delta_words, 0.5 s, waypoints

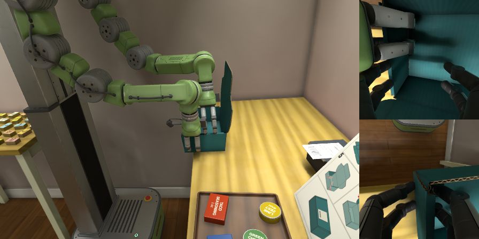R 5 495 745, 2 98 20, 9 -20 98, 6, tips 18 -12 144, 18 10 144, -18 11 144, -18 -11 144. L 75 442 793, 2 97 -25, 7 25 97, 86, tips 18 48 146, 18 -54 145, -18 -53 146, -18 48 146. Base. Camera 521, -5 44 89, 99 10 0

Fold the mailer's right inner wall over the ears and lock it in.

R down 3 tipaway 0 close 6t500503499i501497499m501495498r501503500 L right 1 up 13 near 5 tipaway 4 close 17t500501500i500518504m500516502r500500500 B500500500
